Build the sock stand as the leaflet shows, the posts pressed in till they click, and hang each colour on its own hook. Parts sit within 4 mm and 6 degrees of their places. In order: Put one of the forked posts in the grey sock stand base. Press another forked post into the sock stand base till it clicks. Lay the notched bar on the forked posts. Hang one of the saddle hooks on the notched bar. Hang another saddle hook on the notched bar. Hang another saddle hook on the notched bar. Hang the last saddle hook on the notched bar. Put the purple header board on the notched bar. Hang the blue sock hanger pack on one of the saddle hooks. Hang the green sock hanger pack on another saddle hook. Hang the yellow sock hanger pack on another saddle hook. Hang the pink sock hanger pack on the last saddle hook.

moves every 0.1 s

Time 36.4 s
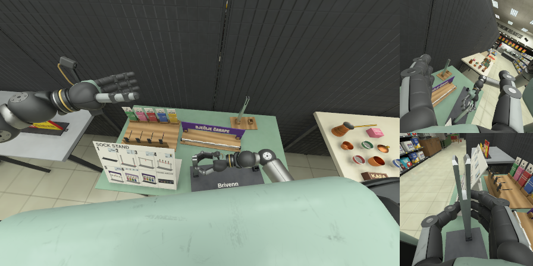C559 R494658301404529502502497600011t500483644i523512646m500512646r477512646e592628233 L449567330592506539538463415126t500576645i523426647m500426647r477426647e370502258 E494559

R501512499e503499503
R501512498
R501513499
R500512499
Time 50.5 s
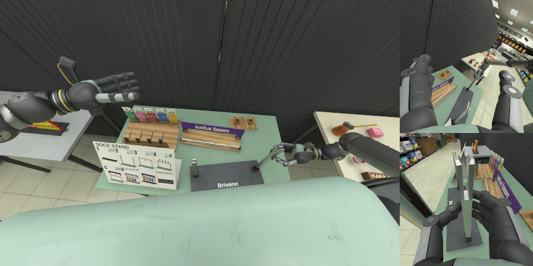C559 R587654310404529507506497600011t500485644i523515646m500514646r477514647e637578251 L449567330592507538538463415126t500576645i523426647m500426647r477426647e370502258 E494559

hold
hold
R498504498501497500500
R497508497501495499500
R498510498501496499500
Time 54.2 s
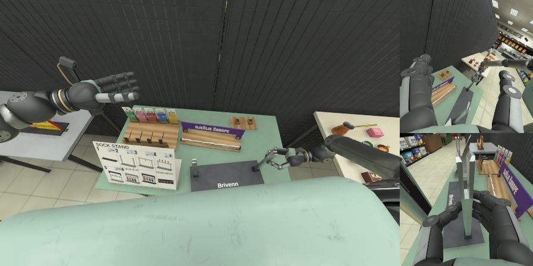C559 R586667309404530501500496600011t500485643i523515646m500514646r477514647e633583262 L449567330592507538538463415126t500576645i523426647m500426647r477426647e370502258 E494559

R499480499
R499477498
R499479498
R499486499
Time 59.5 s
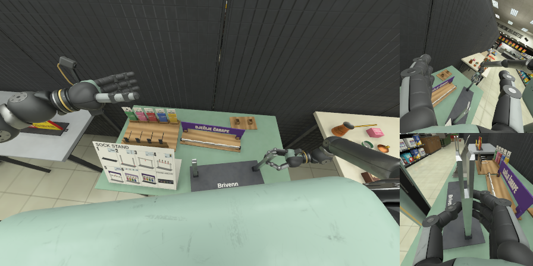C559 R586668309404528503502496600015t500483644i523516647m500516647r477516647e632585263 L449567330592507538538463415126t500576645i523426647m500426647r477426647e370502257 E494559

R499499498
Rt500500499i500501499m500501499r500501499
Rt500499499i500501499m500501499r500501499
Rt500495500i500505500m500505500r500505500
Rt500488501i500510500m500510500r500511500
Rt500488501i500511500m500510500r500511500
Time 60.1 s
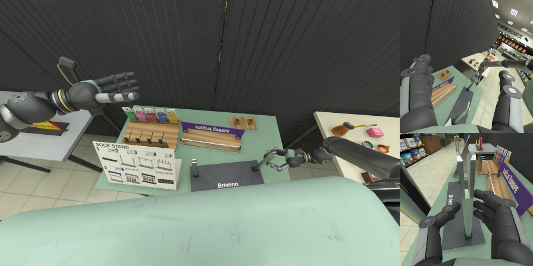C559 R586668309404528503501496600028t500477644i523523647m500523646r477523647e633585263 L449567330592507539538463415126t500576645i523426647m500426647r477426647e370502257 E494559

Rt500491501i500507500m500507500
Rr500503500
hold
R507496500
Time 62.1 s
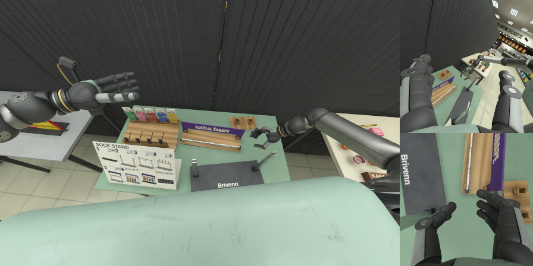C559 R578677343449586510501489599039t500471644i523528647m500528646r477528647e632583268 L449567330592507539538463415126t500576645i523426647m500426647r477426647e370502257 E494559

R487506515501501492500
hold
hold
hold
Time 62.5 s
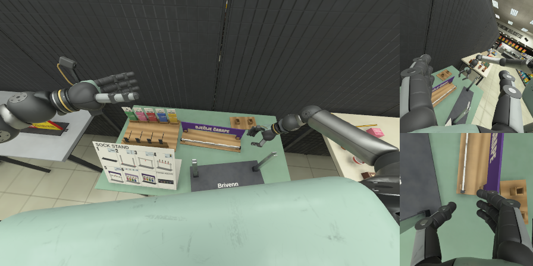C559 R576678345454588511501488599039t500471644i523528647m500528646r477528647e630586271 L449567329592507539538463415126t500576645i523426647m500426647r477426647e370502257 E494559

hold
hold
hold
R500499500
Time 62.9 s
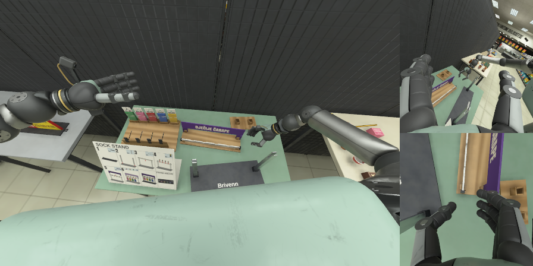C559 R576678345454588511501488599039t500471644i523528647m500528646r477528647e630586271 L449567329592507538538463415126t500576645i523426647m500426647r477426647e370502257 E494559

R500499500
hold
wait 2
B501504499
B502513496
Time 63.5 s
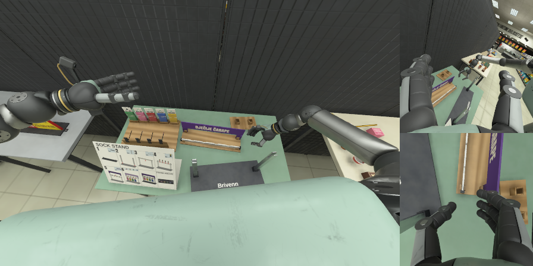C559 R576678346453588511501488599039t500471644i523528647m500528646r477528647e629586271 L449567329592507539538463415126t500576645i523426647m500426647r477426647e369502257 E494559

B504524491
B505535487
B507544485
B509553482
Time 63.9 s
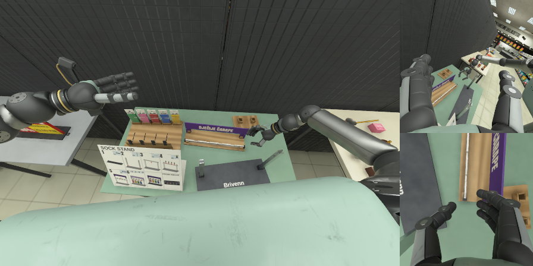C559 R575678346453588511501488599039t500471644i523528647m500528646r477528647e628586272 L448567330592507539538463415126t500576645i523426647m500426647r477426647e368502257 E494559

B510559479
B510563477
B511565477
B511564477
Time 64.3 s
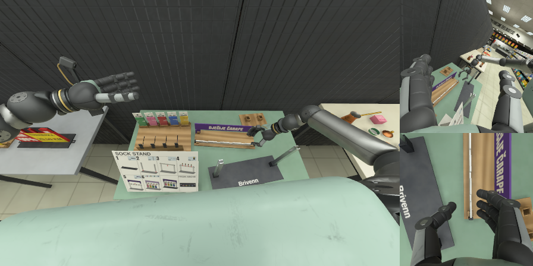C559 R576678346453588511501488599039t500471644i523528647m500528646r477528647e629586272 L449567330592507538538463415126t500576645i523426647m500426647r477426647e369502258 E494559

B510560479
B509556480
B509550482
B507542485
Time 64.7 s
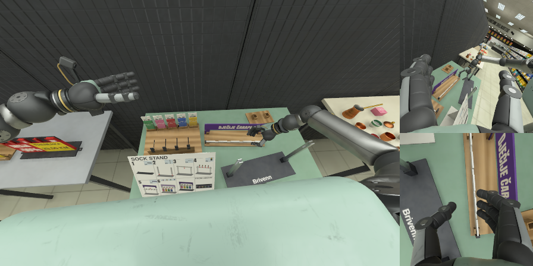C559 R577678346454588511501488599039t500471644i523528647m500528646r477528647e631586272 L449567330592506538538463415126t500576645i523426647m500426647r477426647e371502257 E494559

B505532489
B503522492
B502510496
hold
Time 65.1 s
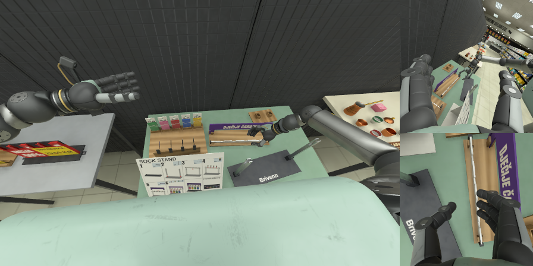C559 R577678345454588511501488599039t500471644i523528647m500528646r477528647e631586271 L450567329592506538538463415126t500576645i523426647m500426647r477426647e372502257 E494559

hold
hold
hold
hold
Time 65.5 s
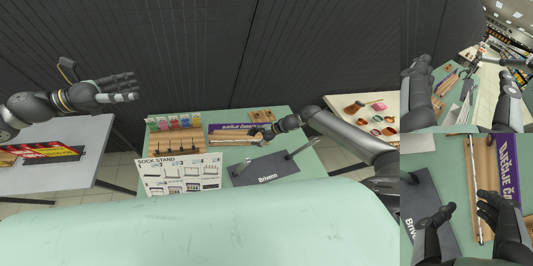C559 R576678346453588511501488599039t500471644i523528647m500528646r477528647e629586271 L449567329592507539538463415126t500576645i523426647m500426647r477426647e369502257 E494559

hold
hold
hold
hold
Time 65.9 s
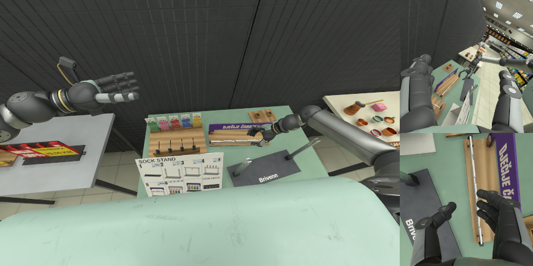C559 R576678346454588511501488599039t500471644i523528647m500528646r477528647e630586271 L449567329592506539538463415126t500576645i523426647m500426647r477426647e370502257 E494559

E496499
E476497
E445493
E415489
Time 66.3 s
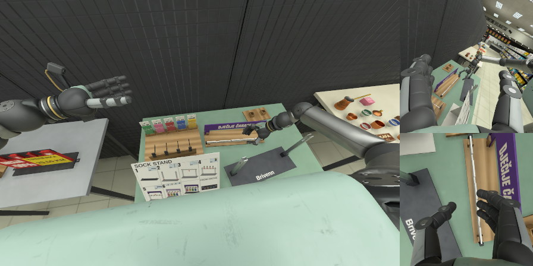C558 R566678352453588507492488599039t500471644i523528647m500528646r477528647e625586283 L441567325588507547546463419126t500576645i523426647m500426647r477426647e368502246 E489558

E398486
E399486
E420489
hold
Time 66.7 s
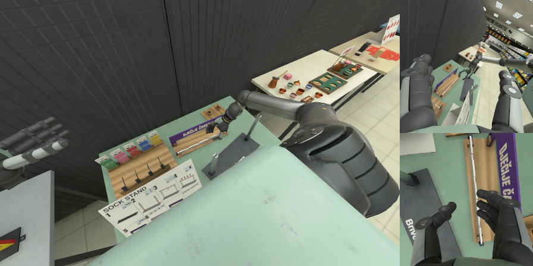C555 R512679369454588487453488587039t500471644i523528647m500528646r477528647e594587330 L408568293562507578574463444126t500576645i523426647m500426647r477426647e374503191 E465555

hold
hold
hold
hold
hold
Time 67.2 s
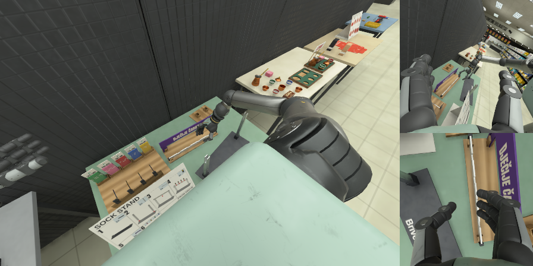C555 R502679369455588484446488583039t500471644i523528647m500528646r477528647e587587336 L404569286556507583578463450126t500576645i523426647m500426647r477426647e378503182 E461555

hold
R495497506502500497500t500502500i500497500m500498500r500497500
R489497513505501494500t500504500i500495500m500495500r500495500
R483507516506501492500r500495500
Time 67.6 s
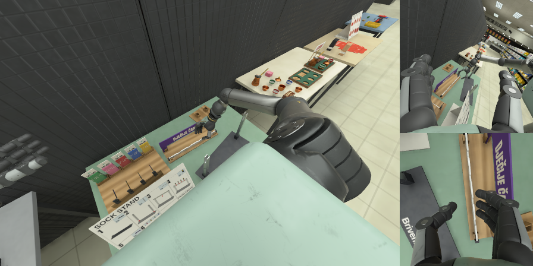C555 R499679374460591488446487583034t500473644i523525647m500525646r477525647e584588338 L404569286556507583578463450126t500576645i523426647m500426647r477426647e377503182 E461555

R479520514507501491500t500504500i500495500m500495500r500495500
R480529510507501491500t500504500i500495500m500496500r500495500
R485532504507501492500t500504500i500495500m500496500r500495500
R491528500506501494500t500504501m500497500r500497500
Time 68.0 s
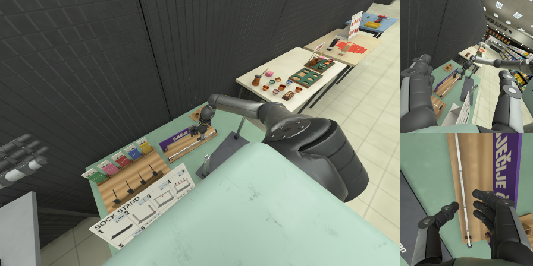C555 R491692377472596497446486583025t500477644i523520647m500520646r477520647e571597340 L404569286556507583578463450126t500576645i523426647m500426647r477426647e378503182 E461555

R496521498504501496500t500502500i500499500m500499500
R498512498t500510497i500495498m500495498r500494498
R500505498501500499500t500501500i500499500m500499500r500499500
Rt500506498i500497499m500498499r500497499
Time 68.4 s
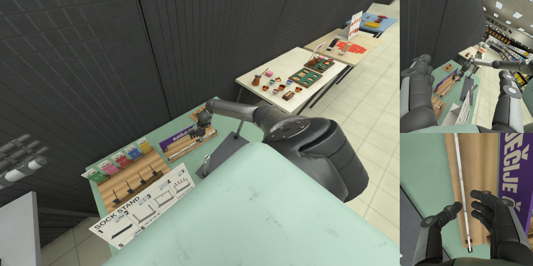C555 R490697377475597500446486583018t500482644i523517646m500518646r477516646e567600339 L404569286556507583578463450126t500576645i523426647m500426647r477426647e378503182 E461555

R500499500t500497501i500502501m500501501r500502501
Rt500498501
hold
R500500498
R498507496500500501500r500501500
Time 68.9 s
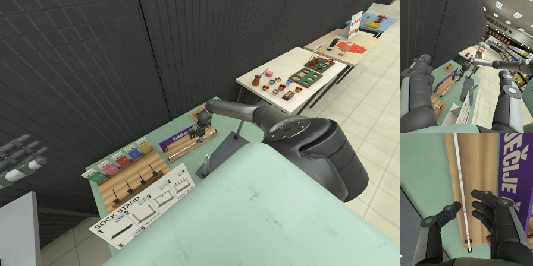C555 R490697377475597500446486583020t500481644i523518646m500518646r477518647e567600339 L404569286556507583578463450126t500576645i523426647m500426647r477426647e378503182 E461555

R495515494
R495520494501500501500
R495521495
R497519496
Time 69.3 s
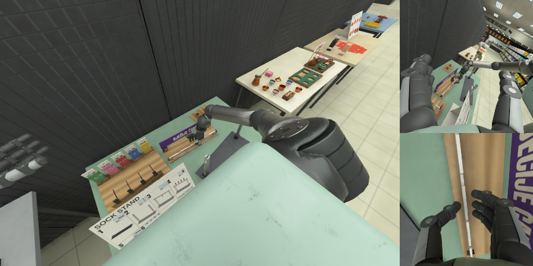C555 R488705375473596501446484583020t500480645i523518646m500518646r477518647e564604337 L404569286556507583578463450126t500576645i523426647m500426647r477426647e378503182 E461555

R497516497
R499510498
hold
hold
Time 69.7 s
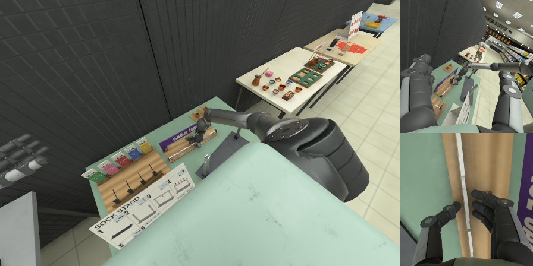C555 R487710374473596501446484583020t500480645i523518646m500518646r477518647e562606336 L404569286556507583578463450126t500576645i523426647m500426647r477426647e378503182 E461555

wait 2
Rt500501500i500498500m500499500r500498500
Rt500504500i500495500m500496500r500495500
Rr500495500
Rt500504500i500495500m500496500r500495500
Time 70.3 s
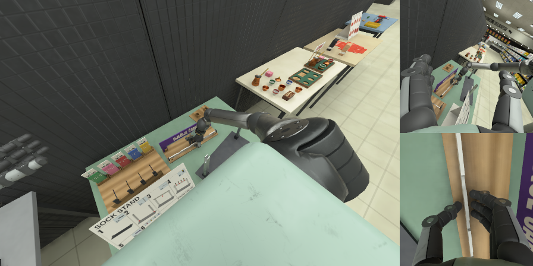C555 R487710374473596501446484583014t500483645i523514647m500515646r477514647e562606336 L404569286556507583578463450126t500576645i523426647m500426647r477426647e378503182 E461555

Rt500504500i500495500m500495500r500495500
Rt500504500i500495500r500495500
Rt500504500i500495500m500495500r500494500
Rt500504500i500495500m500495500r500494500
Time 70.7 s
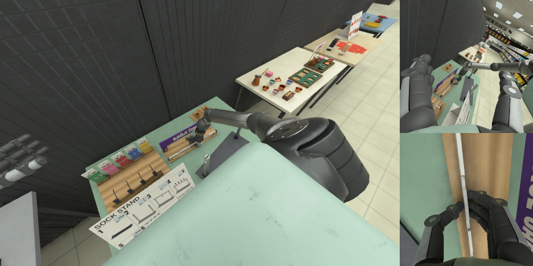C555 R487710375473596501446484583006t500487645i523509647m500511646r477509647e562606336 L404569286556507583578463450126t500576645i523426647m500426647r477426647e378503182 E461555

Rt500504500i500495500m500495500r500494500
Rt500499500i500500499m500495500r500499499
R501500499t500506498i500496498m500497499r500495498
Rt500520490i500489495m500491495r500488494
Rt500531481i500482492m500485492r500482491
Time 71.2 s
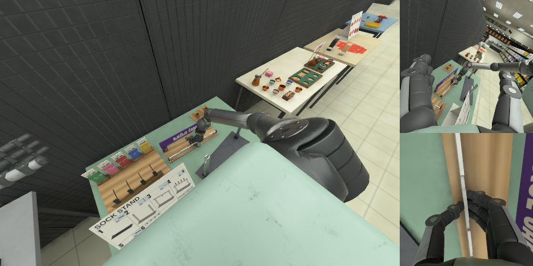C555 R487710374473596501446484583000t500489644i523507646m500507646r477507647e562606336 L404569286556507583578463450126t500576645i523426647m500426647r477426647e378503182 E461555

Rt500534477i500480490m500482490r500479489
R501497499
R501489499t500532478
R501477499
R502465497500499500500
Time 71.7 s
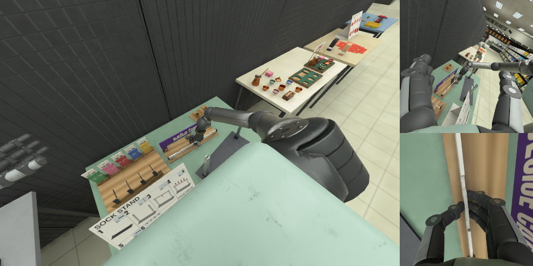C555 R487706374473596501446484583000t500490644i523507646m500507646r477507647e564604337 L404569286556507583578463450126t500576645i523426647m500426647r477426647e378503182 E461555

R506457495499498500500
R512452491499497500500e524476508
R518450488500497500500
R522449486500496500500
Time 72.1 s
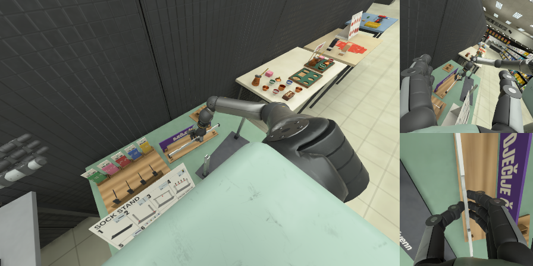C555 R492686371473596500443484581000t500490644i523507646m500507646r477507647e575594339 L404568286556506583578463450126t500576645i523426647m500426647r477426647e378503182 E461555

R524450484499496500500
R525452484499496500500
R527453484499496500500
R528454484500496500500
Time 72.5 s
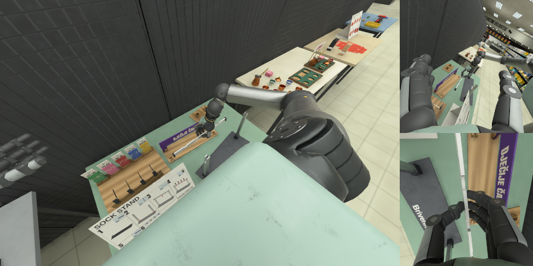C555 R503666365474596498438485577000t500490644i523507646m500507646r477507647e588580339 L404568286556506583578463450126t500576645i523426647m500426647r477426647e378503182 E461555

R529454484500496500500
R530456485499496500500
R533456486499496500500
R535457486499495500500
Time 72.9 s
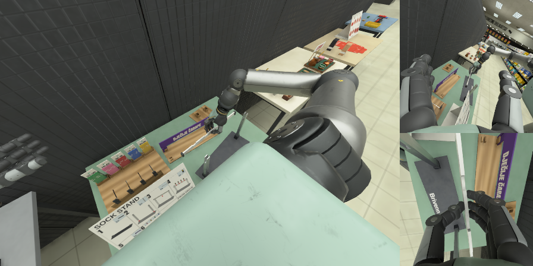C555 R516647358474597497434485573000t500490644i523507646m500507646r477507647e601559334 L404568286556507583578463450126t500576645i523426647m500426647r477426647e378503182 E461555

R537459488500495500500
R540466492500496500500
R541475496500496500500
R531495500500496500500
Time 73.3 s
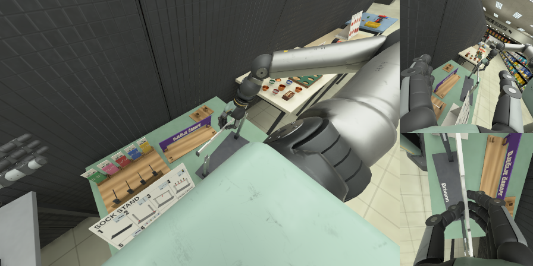C555 R533633355475597495429485569000t500490644i523507646m500507646r477507647e608529323 L404568286556506583578463450126t500576645i523426647m500426647r477426647e377503182 E461555

R517513503499497500500
R508514503
R503507502
R501500500
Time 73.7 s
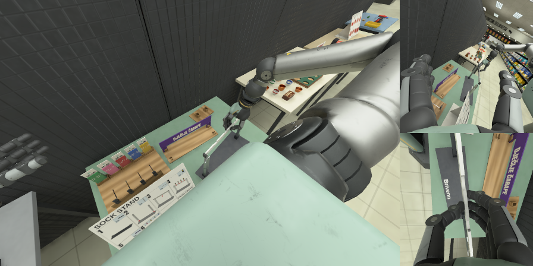C555 R537637356475597493427486567000t500490644i523507646m500507646r477507647e608529322 L404569286556507583578463450126t500576645i523426647m500426647r477426647e377503182 E461555

Rt500531480
hold
hold
R500505497501499501500
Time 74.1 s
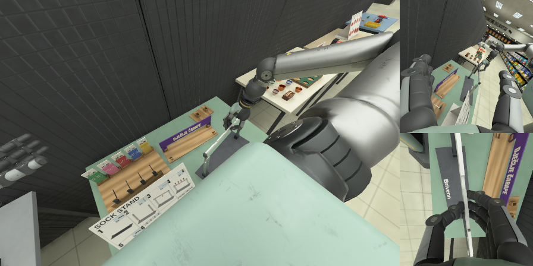C555 R537637356475597494427486567000t500490644i523507646m500507646r477507647e608529323 L404568286556506583578463450126t500576645i523426647m500426647r477426647e377503182 E461555

R500510496502499502500
R501512496
R501512497502500501500
R500512497
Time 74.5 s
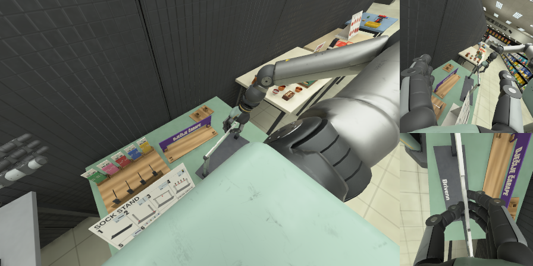C555 R537642355473596496427482566000t500490644i523507646m500507646r477507647e608530323 L404568286556507583578463450126t500576645i523426647m500426647r477426647e377503182 E461555

R500512497
R501512499
R501512499
R501513498
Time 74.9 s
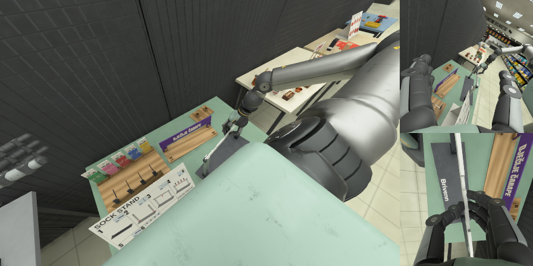C555 R537648355473596496427482566000t500490644i523507647m500507646r477507646e608533325 L404568286556507583578463450126t500576645i523426647m500426647r477426647e378503182 E461555

R501513498
R501512497
R501513497
R501516497
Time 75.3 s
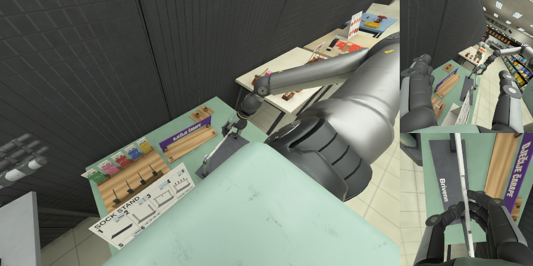C555 R537652355473596497427481565000t500491643i523508647m500508646r477507647e608536327 L404569286556506583578463450126t500576645i523426647m500426647r477426647e377503183 E461555

R501520498
R500514497
hold
hold
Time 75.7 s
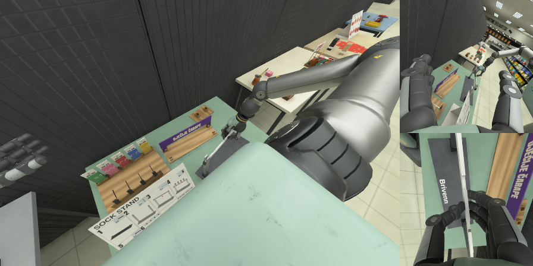C555 R537657354472596496427482566000t500491643i523508647m500508646r477507647e607539326 L404568286556507583578463450126t500576645i523426647m500426647r477426647e377503182 E461555

hold
R500499498
hold
Rt500524486i500485493m500486494r500483492
Rt500509496i500495498m500495498r500494498
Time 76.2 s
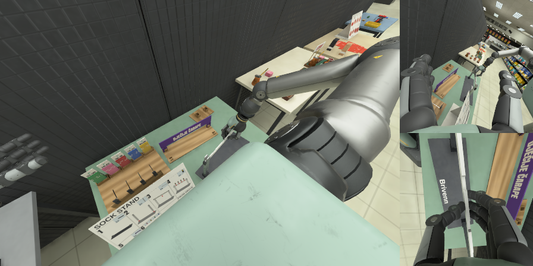C555 R537657354472596496427482566000t500491643i523508647m500508646r477508648e607539327 L404568286556507583578463450126t500576645i523426647m500426647r477426647e377503182 E461555

Rt500499500i500500501m500501500r500501500
Ri500501500
Rt500499500
Rt500499500i500500499m500500499r500500499
Rt500497500i500502499m500502499r500502499
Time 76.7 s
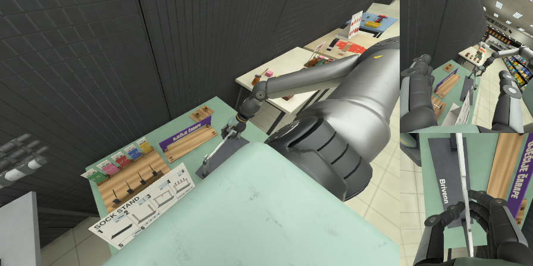C555 R537657354473596496427482566004t500488644i523511647m500510646r477510648e607539327 L404568286556507583578463450126t500576645i523426647m500426647r477426647e377503182 E461555

Rt500492500i500508499m500507500r500508499
Rt500489501i500510499m500509500r500511499
Rt500492501i500507500m500507501r500508500
Rt500496501i500503500m500503500r500503500
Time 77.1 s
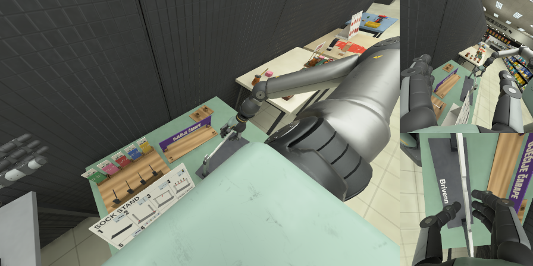C555 R537657354473596496427482566021t500480644i523519646m500518646r477519647e607540327 L404568286556507583578463450126t500576645i523426647m500426647r477426647e377503182 E461555

Rt500500501
R501498499
R502489500
R502479502
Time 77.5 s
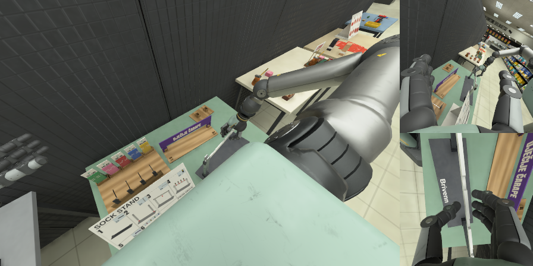C555 R538654355473596496427482566020t500480645i523519646m500518646r477519647e607538327 L404568286556507583578463450126t500576645i523426647m500426647r477426647e377503182 E461555

R499472504500501501500
R495471504500502502500
R489475503500503502500
R486483503499503502500
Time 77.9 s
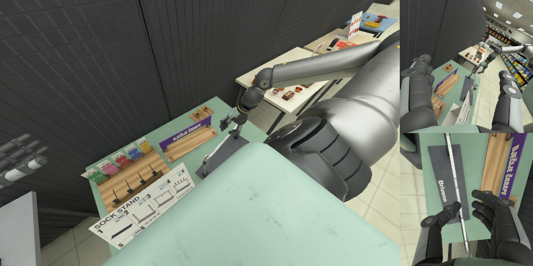C555 R534643357470595497430480568020t500480645i523519646m500518646r477519647e608532324 L404568286556506583578463450126t500576645i523426647m500426647r477426647e377503183 E461555

R490491501499502501500
R496497500
hold
hold
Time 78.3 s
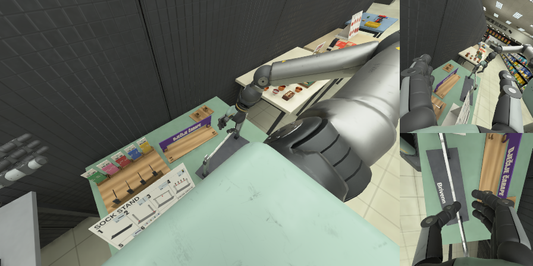C555 R533642357470595497431481569020t500480645i523519646m500518646r477519647e608533324 L404568286556507583578463450126t500576645i523426647m500426647r477426647e377503182 E461555

hold
hold
Rt500497501i500504502m500503501r500504501
Rt500484505i500521504m500516505r500517504
Rt500466505i500550501m500536505r500548502
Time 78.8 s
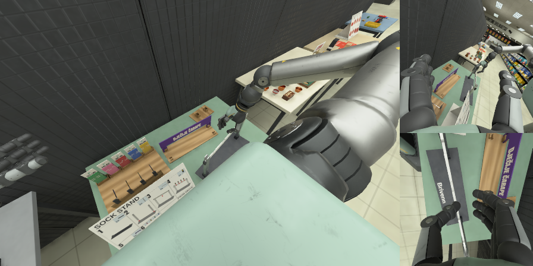C555 R533642357470595497430481569027t500477646i523524648m500522648r477523648e608533325 L404568286556507583578463450126t500576645i523426647m500426647r477426647e377503182 E461555

Rt500452500i500570487m500548500r500567490
Rt500456496i500557484m500541496r500559484
hold
Ri500514491r500517490
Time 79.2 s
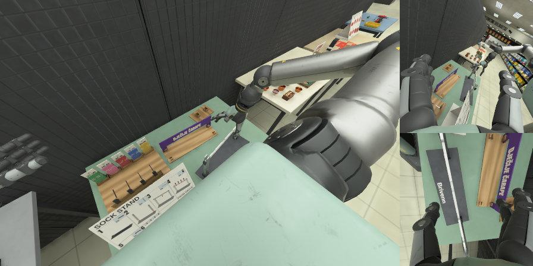C555 R533642357470595497430481569121t500431647i523591638m500570648r477590639e608533325 L404568286556507583578463450126t500576645i523426647m500426647r477426647e377503182 E461555

Ri500510493r500511492
Ri500508494r500509493
R495495499499501501500t500502499i500506495m500497499
R486489498495501504500t500506499m500494499
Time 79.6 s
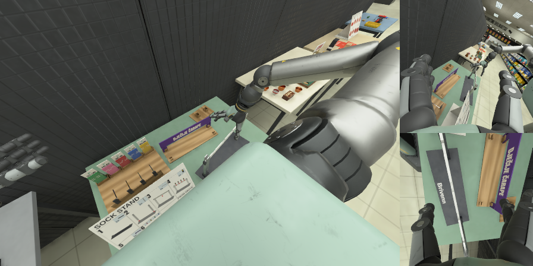C555 R532642357469595496431481570126t500426645i523601630m500573647r477601630e608533325 L404568286556507583578463450126t500576645i523426647m500426647r477426647e377503182 E461555

R473489496492501506500t500509500m500491500
R460496494490501507500t500510500m500490500
R452503493489501507500t500510500m500489500
R450507492489501507500t500508500m500489500
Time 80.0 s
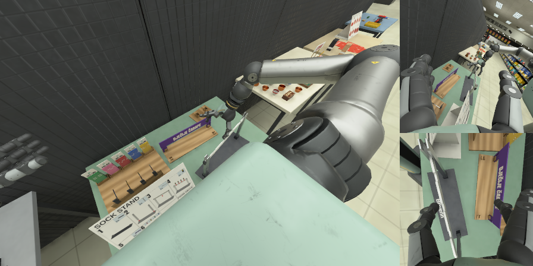C555 R516640355460590484434484573106t500437646i523599632m500561647r477602630e605548331 L404568286556507583578463450126t500576645i523426647m500426647r477426647e377503183 E461555

R450510491489502508500t500506499m500489500
R450513489489502508500t500505499m500489500e474551516
R451515488490501507500t500506499m500488500e471545514
R452516487491501507500t500507500m500488500
